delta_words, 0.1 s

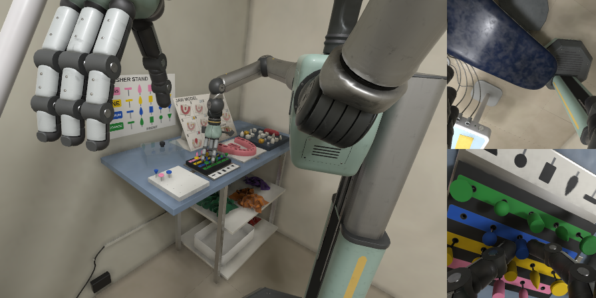R -22 459 1017, -1 99 -11, -19 -11 -98, 9, tips 0 -14 145, 23 88 140, 0 12 147, -23 90 140. L -96 63 248, 0 100 0, 25 0 97, 126, tips 0 76 145, 23 -74 147, 0 -74 147, -23 -74 147. Base. Camera 520, 3 39 92, 100 -7 0

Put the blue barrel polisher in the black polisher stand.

R right 0 close 9t500503499i500501499m500494498r500501499 L right 0 tipaway 0 B500500500
